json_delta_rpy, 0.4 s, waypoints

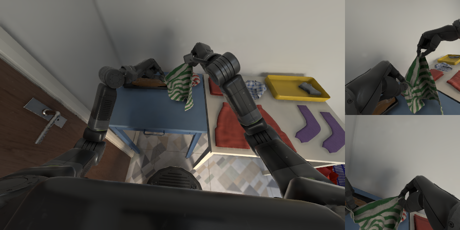R 572 -29 1067, 49 37 -79, 85 -3 52, 0, tips 13 41 123, 18 50 123, 6 45 63, -10 43 56, -22 41 51. L 532 98 1013, 25 -63 -73, -83 25 -50, 0, tips 15 -38 125, 17 -52 126, 6 -45 63, -10 -43 56, -22 -42 51. Base. Head 5 55. Camera 82 7 1373, 54 5 -84, 9 -100 0

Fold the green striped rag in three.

{"right": {"position": {"x": -1.1, "y": -0.7, "z": 0.3}, "rotation": {"roll": 0.4, "pitch": 0.2, "yaw": 1.6}, "thumb": {"thumb_x": 3.3, "thumb_y": 12.4, "thumb_z": -5.0}, "index": {"index_x": 0.4, "index_y": -9.0, "index_z": -3.9}, "middle": {"middle_x": 0.0, "middle_y": 0.0, "middle_z": 0.1}, "ring": {"ring_x": -0.1, "ring_y": 0.1, "ring_z": -0.1}, "little": {"little_x": 0.0, "little_y": 0.5, "little_z": -0.4}}, "left": {"position": {"x": 6.0, "y": 3.7, "z": 8.9}, "rotation": {"roll": 0.4, "pitch": 0.0, "yaw": 1.0}, "thumb": {"thumb_x": 5.2, "thumb_y": -38.6, "thumb_z": -20.7}, "index": {"index_x": 8.4, "index_y": 36.6, "index_z": -22.8}, "middle": {"middle_x": 0.0, "middle_y": 0.0, "middle_z": -0.1}, "ring": {"ring_x": -0.1, "ring_y": 0.0, "ring_z": -0.3}, "little": {"little_x": 0.6, "little_y": 0.9, "little_z": 0.7}}}
